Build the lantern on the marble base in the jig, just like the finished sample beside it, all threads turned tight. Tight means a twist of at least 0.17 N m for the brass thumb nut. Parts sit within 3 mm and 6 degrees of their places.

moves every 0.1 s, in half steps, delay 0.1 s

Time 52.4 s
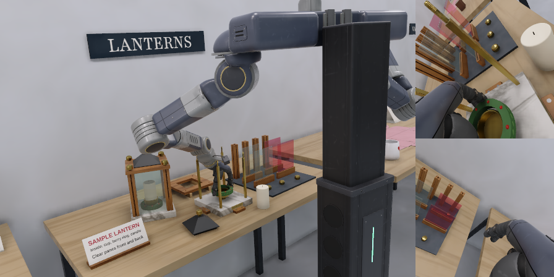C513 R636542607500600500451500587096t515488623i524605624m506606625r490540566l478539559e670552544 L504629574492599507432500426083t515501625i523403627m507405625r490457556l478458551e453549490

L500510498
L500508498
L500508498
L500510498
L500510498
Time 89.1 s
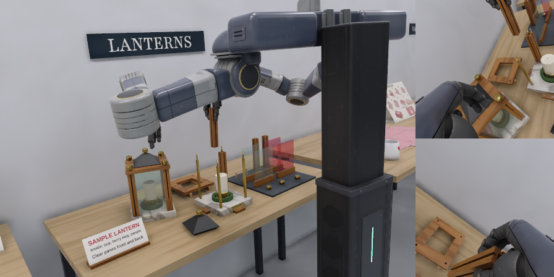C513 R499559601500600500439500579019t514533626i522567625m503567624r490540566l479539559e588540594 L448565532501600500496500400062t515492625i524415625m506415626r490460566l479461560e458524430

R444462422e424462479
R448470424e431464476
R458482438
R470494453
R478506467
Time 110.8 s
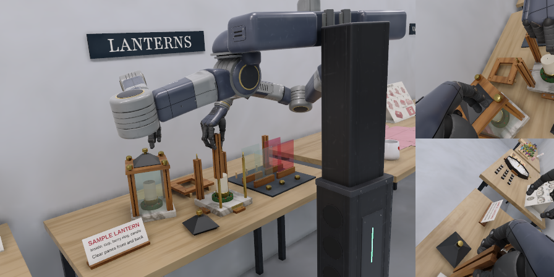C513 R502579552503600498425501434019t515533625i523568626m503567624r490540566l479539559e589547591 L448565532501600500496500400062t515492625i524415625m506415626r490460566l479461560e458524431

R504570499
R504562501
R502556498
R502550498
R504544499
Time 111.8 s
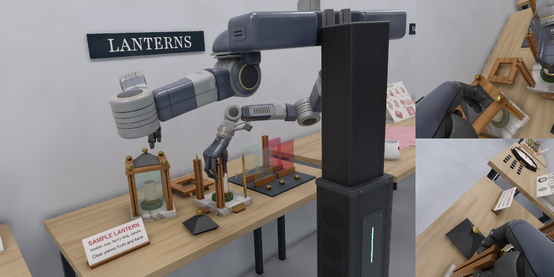C513 R501606551503600498425501434019t514533625i523568626m503567624r490540566l479539559e593559584 L448565532501600500496500400062t515492625i524415625m506415626r490460566l479461560e458524431

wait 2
Rt500510497i500496499m500495498
Rt500503499i500498499m500498499
Rt500499500i500501500m500501500
Rt500498500i500502500m500502500
Rt500497500i500503500m500503500
Rt500496500i500504500m500504500
Rt501489500i500506500m501508501
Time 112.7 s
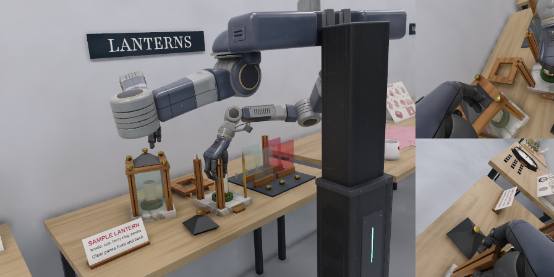C513 R502607551503600498425501434026t514530625i523571626m503570624r490540566l479539559e594560583 L448565532501600500496500400062t515492625i524415625m506415626r490460566l479461560e458524431

R502496500t501491499i500502500m502506501
R502484500m503501501
R502468500i501499500m502497501
R502454498
R502442498m501499500
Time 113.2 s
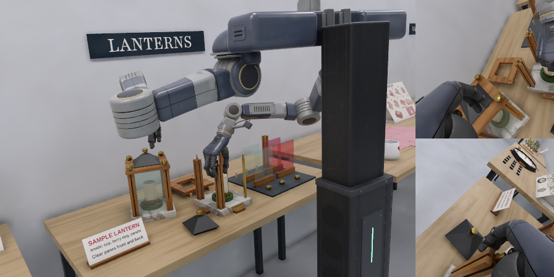C513 R502602552503600498425501434038t515520624i524574626m506574626r490540566l479539559e593558584 L448565532501600500496500400062t515492625i524415625m506415626r490460566l479461560e458524431

R502430500e489468521
R504426501e487464522
R507442505500502500500
R512464514500506500500
R518476531500512500500
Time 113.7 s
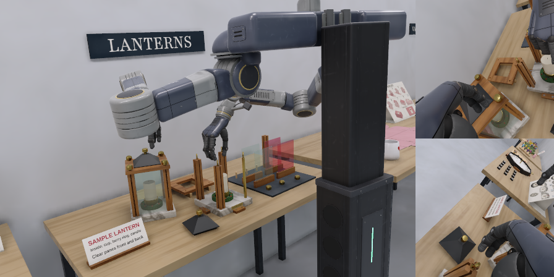C513 R502586553503600498424501435038t515520624i524574626m507573625r490540566l479539559e592551589 L448565532501600500496500400062t515492625i524415625m506415626r490460566l479461560e458524431

R526480546500518500500
R537484566500526500500
R545490581500532500500
R550496590500534500500e568504503
R552498592500536500500e569502499
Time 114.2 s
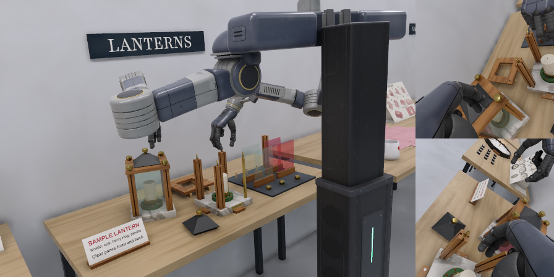C513 R511582570502600497411501454038t515520624i524574626m507573625r490540566l479539559e603552591 L448565532501600500496500400062t515492625i524415625m506415626r490460566l479461560e458524431

R552502592502536500500e563504495
R550504592502536500500
R550506592502536500500
R552506594502536500500
R552506594502536500500
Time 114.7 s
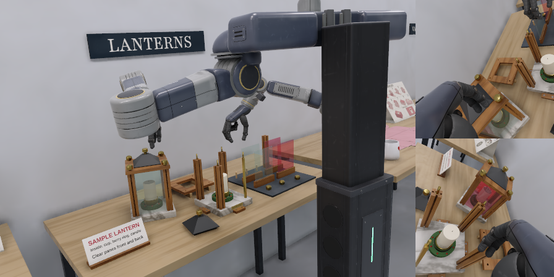C513 R524583596501600497401501487038t515520624i524574626m507573625r490540566l479539559e621554589 L448565532501600500496500400062t515492625i524415625m506415626r490460566l479461560e458524430

R550508594502538500500e535496493
R550508592502538500500
R552508592500536500500
R550506592500536500500
R550508592502536498500
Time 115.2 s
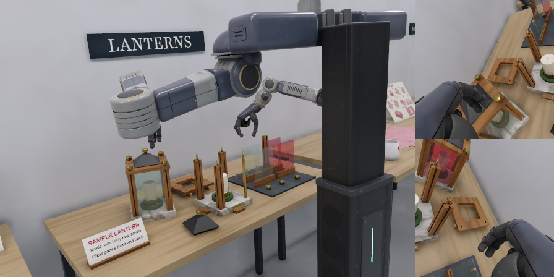C513 R538585622500600497403500523038t515520624i524574626m507573625r490540566l479539559e630554586 L448565532501600500496500400062t515492625i524415625m506415626r490460566l479461560e458524430

R550508594502536498500e512488504
R550508594502536500500e507486507
R552508592502536500500e503488506
R550508590502536500500e497488510
R550510592502536498500e490486513
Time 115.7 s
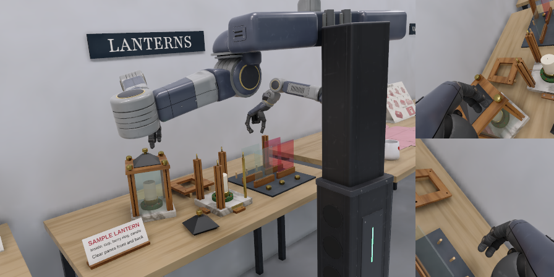C513 R551588648500600498416501555038t515520624i524574626m507573625r490540566l479539559e632552587 L448565532501600500496500400062t515492625i524415625m506415626r490460566l479461560e458524430

R548512589502536498500e486484514
R542514578502532500500e484484514
R533514565502526500500
R526516546502520498500
R516514528502512498500
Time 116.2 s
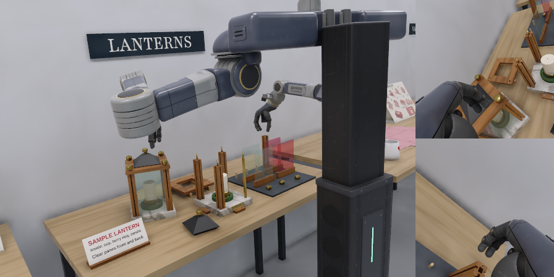C513 R563592670500600499436501577038t515520624i524574626m507573625r490540566l479539559e629547590 L448565532501600500496500400062t515492625i524415625m506415626r490460566l479461560e458524430

R511508512502506500500
hold
hold
R500498498
R500502498
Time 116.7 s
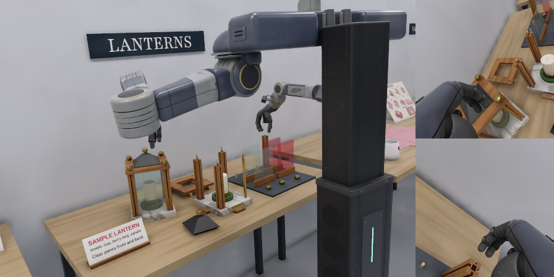C513 R564593673500600500439500579038t515520624i524574626m507573625r490540566l479539559e627547591 L448565532501600500496500400062t515492625i524415625m506415626r490460566l479461560e458524430

R500518498
R501538496
R501548496
R502552498
R502546498
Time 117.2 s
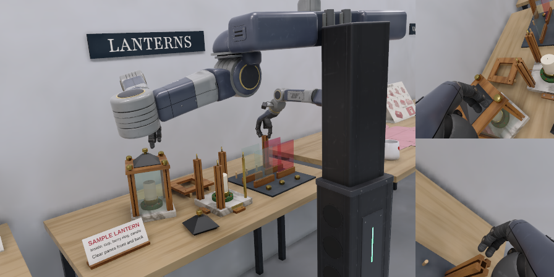C513 R564602673500600500439500579038t515520624i524574626m507573625r490540566l479539559e626550590 L448565532501600500496500400062t515492625i524415625m506415626r490460566l479461560e458524430

R502540498
R502530498
R500522498
R500510498
hold
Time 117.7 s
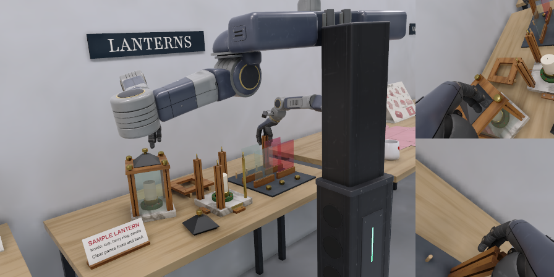C513 R564612673500600499439500579038t515520624i524574626m507573625r490540566l479539559e623554588 L448565532501600500496500400062t515492625i524415625m506415626r490460566l479461560e458524430

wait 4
R500496498
hold
hold
hold
Rt500507501i498497501m498497501
Rt500508501i499495500m498494499
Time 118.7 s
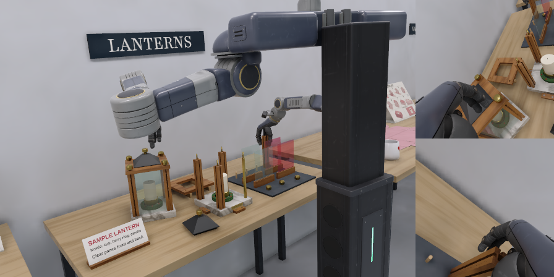C513 R564611673500600500439500579038t515520624i524573626m506573625r490540566l479539559e623554588 L448565532501600500496500400062t515492625i524415625m506415626r490460566l479461560e458524430

Rt500509500i499493499m498493498
Rt501511499i499493499m499493498
Rt502511499i499494499m499494499
Rt502512498i499494499m499494499
Rt501513497i500493498m500493497
